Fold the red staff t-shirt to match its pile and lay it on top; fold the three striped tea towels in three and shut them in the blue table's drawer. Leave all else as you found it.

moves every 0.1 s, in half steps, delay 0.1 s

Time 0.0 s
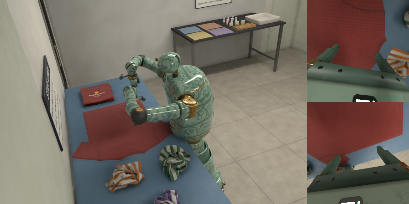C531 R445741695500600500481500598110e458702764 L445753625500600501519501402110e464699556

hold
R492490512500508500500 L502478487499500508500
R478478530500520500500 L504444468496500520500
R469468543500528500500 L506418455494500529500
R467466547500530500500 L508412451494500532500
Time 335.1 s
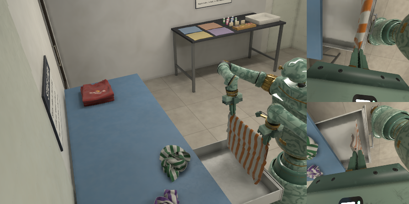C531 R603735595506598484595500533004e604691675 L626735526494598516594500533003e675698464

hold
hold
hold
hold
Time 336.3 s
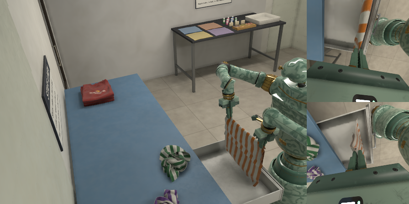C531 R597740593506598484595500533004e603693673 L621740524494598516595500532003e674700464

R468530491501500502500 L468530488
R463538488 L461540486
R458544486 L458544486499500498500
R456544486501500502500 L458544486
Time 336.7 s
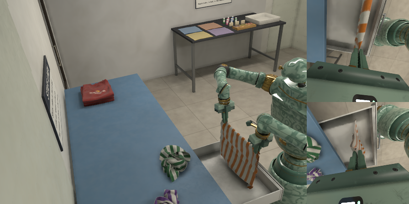C531 R589747591506599484595500533004e601696670 L613747521495598516595500532003e671703466

R457544487 L458544486
R458544486 L458544486498500501500
R458544486500500503500 L457544484
R458544486 L457542484
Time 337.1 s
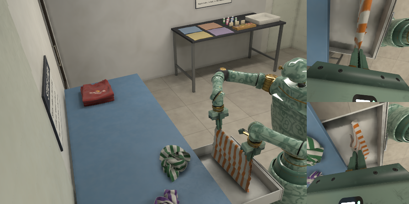C531 R580756588506599485594500533004e598700665 L604756518496599516595499532003e666707468

R460542487501500502500 L461542486498500501500
R463540488 L465540488
R465538488501500502500 L465540488
R465538488 L465540488497500500500
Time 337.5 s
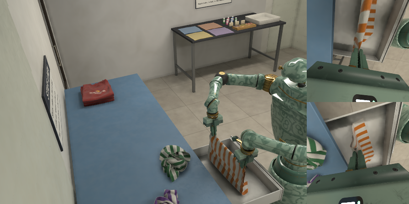C531 R572766585505599485595500533004e596705659 L596766515495599515595499532003e662711472

R464540489 L465538488
R464540489501500502500 L465538488
R465540488 L465538488
R465538488 L464540486
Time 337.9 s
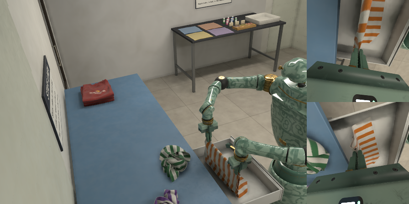C531 R564774582505599486595499533004e595709653 L588774512496599514595499532003e657715476

R465538488 L464540486
R467536489501500502500 L467536489498500501500
R481522493 L481522493
hold
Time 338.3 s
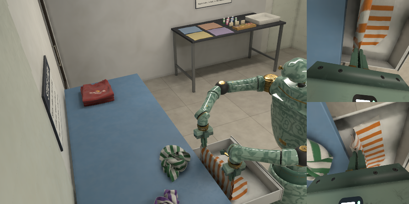C531 R557782580505599487595499533004e595714645 L581782510496599514595499532003e652720482

R501498502500500503500
L501498502
hold
hold
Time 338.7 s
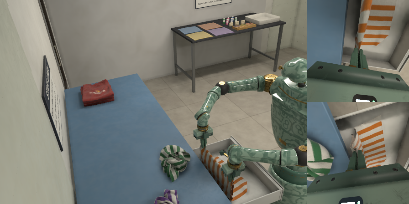C531 R556783579504599487595500533004e595715645 L580783510496599514595500532003e652720483

hold
hold
hold
hold
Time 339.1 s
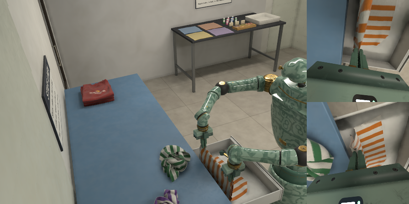C531 R556783580504599487595500533004e595715645 L580783510496599514595500532003e652720483

hold
hold
hold
hold
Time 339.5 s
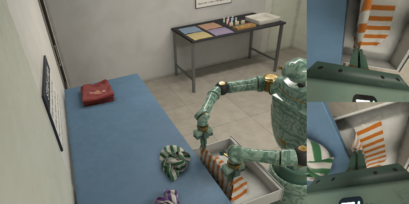C531 R556783580504599487595500533004e595715645 L580783510496599514595500532003e652720483

hold
hold
hold
hold
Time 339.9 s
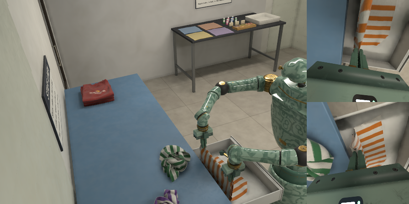C531 R556783580504599487595500533004e595715645 L580783510496599514595500532003e652720483

hold
hold
hold
hold
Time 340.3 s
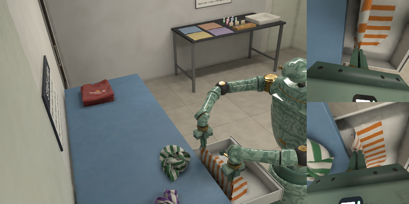C531 R556783580504599487595500533004e595715645 L580783510496599514595500532003e652720483

hold
hold
hold
R526470509 L526464509
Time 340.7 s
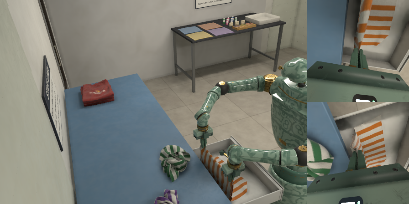C531 R556783580504599487595500533004e595715645 L580783510496599514595500532003e652720483

R550442517 L551432516
R564426524 L565414520498498501500
R564428524 L565416520
R561430524500500497500 L562418520
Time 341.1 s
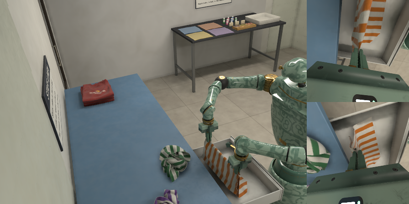C531 R566771583503599487595501533004e595709653 L590770513495599513595501533003e657714476

R562430523 L562418520500500497500
R562428523 L564416521
R562426523 L564416521
R562426523 L562418520
